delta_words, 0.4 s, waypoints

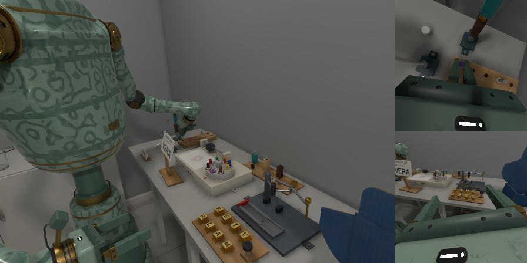R -174 369 412, 77 8 63, 63 -25 -74, 110. L -127 472 1252, -38 80 47, 78 0 62, 10. Base. Camera 543, -3 35 94, 100 8 0

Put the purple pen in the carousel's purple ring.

R right 0 L right 16 up 78 near 37 tipaway 0 close 10 B500500500
